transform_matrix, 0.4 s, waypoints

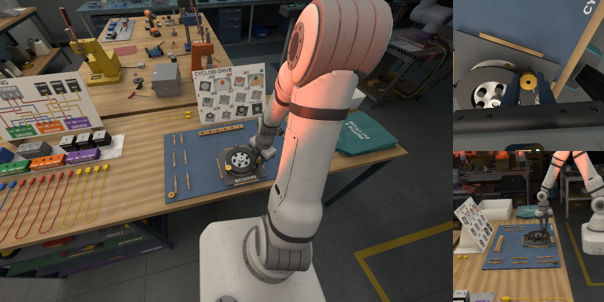R 418 -55 73, 0 0 -100, -86 -52 0, 25. Base. Head -6 52. Camera -2 142 708, 61 -7 -79, -11 -99 0
matrix: 0.515 -0.857 0.001 0.418 -0.857 -0.515 -0.001 -0.055 0.001 0.000 -1.000 0.073; gripper: 0.025
base: 0.000 0.000 0.000
head: -0.112 0.906

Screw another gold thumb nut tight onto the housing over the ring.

matrix: -0.353 -0.936 0.000 0.418 -0.936 0.353 -0.001 -0.055 0.001 0.000 -1.000 0.075; gripper: 0.000
head: -0.125 0.903
